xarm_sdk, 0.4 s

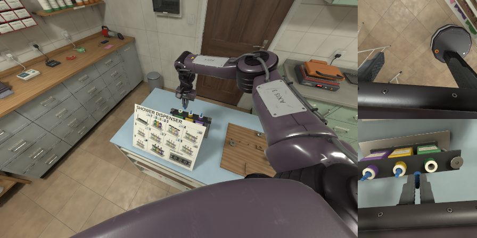R 620 -218 213, 0 0 -100, 62 79 0, 8. L 326 484 457, 0 0 -100, 0 -100 0, 110. Base. Head -17 52. Camera 128 -21 752, 59 -19 -79, -30 -95 0
right.set_servo_cartesian([619.6, -218.0, 212.9, -179.8, -0.1, 141.7])
right.set_gripper_position(58)
left.set_servo_cartesian([325.9, 484.4, 457.1, 179.9, 0.1, 0.0])
left.set_gripper_position(850)
base.move(0.0, 0.0, 0.0)
head.move(-17.4, 51.9)

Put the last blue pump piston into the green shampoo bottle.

right.set_servo_cartesian([633.3, -192.5, 193.1, -179.9, 0.0, 142.9])
right.set_gripper_position(0)
left.set_servo_cartesian([325.9, 484.7, 457.0, 179.9, 0.1, 0.0])
base.move(0.2, -0.1, 0.0)
head.move(-17.3, 51.9)
